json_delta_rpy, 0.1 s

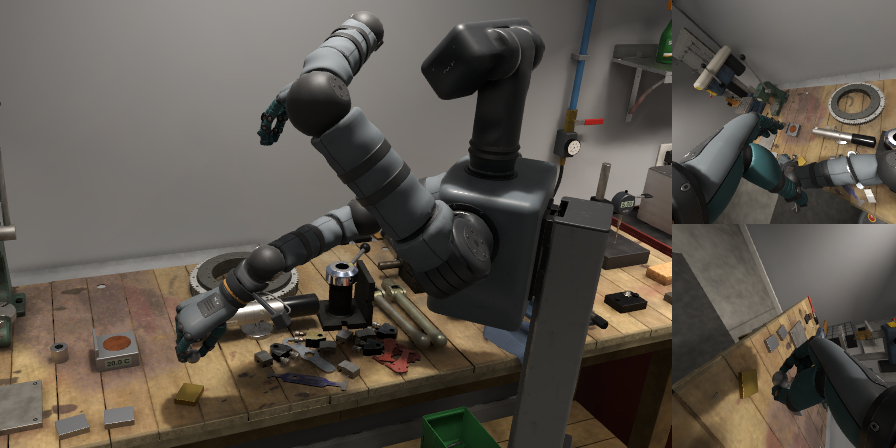R 509 147 964, 37 -17 -91, 49 87 4, 10, tips 15 29 124, 16 64 125, 7 44 63, -10 42 57, -22 41 51. L 382 -16 1339, 0 0 -100, -100 0 0, 96, tips 15 12 123, 21 -106 124, 4 -106 125, -13 -107 122, -28 -104 102. Camera -109 1028 1683, 34 -85 -39, -92 -39 5

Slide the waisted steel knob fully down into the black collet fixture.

{"right": {"position": {"x": -1.6, "y": -6.3, "z": 16.7}, "rotation": {"roll": 2.0, "pitch": 2.4, "yaw": -0.9}, "grip": 0.00}}
